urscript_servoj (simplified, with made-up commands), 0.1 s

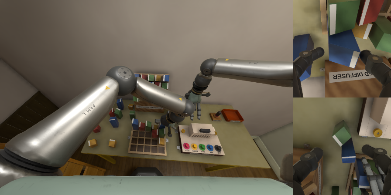R joints 105 45 -119 99 -71 8 -45, 538 -290 211, 0 0 -100, -99 -12 0, 60, tips 0 -39 145, 23 102 129, 0 38 146, -23 103 129. L joints 93 -21 -119 82 -73 -7 100, 450 -114 123, 27 15 -95, 4 98 17, 55, tips 0 37 144, 23 -88 140, 0 -36 146, -23 -88 140. Torso joints 845. Base. Camera 134 -3 765, 66 1 -75, 1 -100 0
right: servoj([1.8408, 0.7923, -2.0785, 1.7293, -1.2315, 0.1329, -0.7795])
right: rq_move(133)
right: set_thumb([0.000, -0.039, 0.145])
right: set_index([0.023, 0.102, 0.129])
right: set_middle([0.000, 0.038, 0.146])
right: set_ring([-0.023, 0.103, 0.129])
left: servoj([1.6154, -0.3611, -2.0724, 1.4337, -1.2781, -0.1205, 1.7516])
left: rq_move(144)
left: set_thumb([0.000, 0.037, 0.144])
left: set_index([0.023, -0.088, 0.140])
left: set_middle([0.000, -0.036, 0.146])
left: set_ring([-0.023, -0.088, 0.140])
set_torso([0.845])
set_base([0.000, 0.000, 0.0000])

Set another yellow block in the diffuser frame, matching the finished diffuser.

right: servoj([1.8407, 0.7909, -2.0782, 1.7292, -1.2318, 0.1327, -0.7782])
right: rq_move(132)
right: set_thumb([0.000, -0.041, 0.145])
right: set_index([0.023, 0.102, 0.130])
left: servoj([1.6703, -0.2964, -2.0180, 1.5381, -1.3077, -0.1047, 1.7584])
left: rq_move(132)
left: set_thumb([0.000, 0.040, 0.145])
left: set_index([0.023, -0.101, 0.130])
left: set_middle([0.000, -0.039, 0.146])
left: set_ring([-0.023, -0.100, 0.131])
set_base([0.000, 0.000, -0.0003])
